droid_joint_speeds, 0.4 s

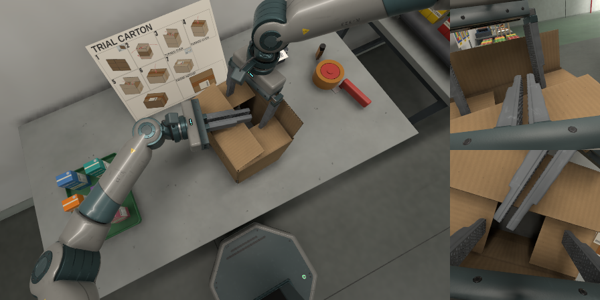R joints 109 37 -124 102 -71 58 -49, 603 -193 227, -3 17 -98, 97 23 1, 128. L joints 56 19 -71 82 -45 47 -81, 571 -172 252, -23 -96 -13, -97 23 -1, 8. Torso joints 806. Base. Camera 349 -12 807, 28 -11 -95, -47 -88 -4

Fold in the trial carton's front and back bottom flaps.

[0.00, 0.00, 0.00, 0.00, 0.00, 0.00, 0.00, 0.00, -0.05, 0.19, 0.08, 0.16, 0.06, 0.08, -0.02, 0.93, 0.000, 0.000, 0.000, 0.000]
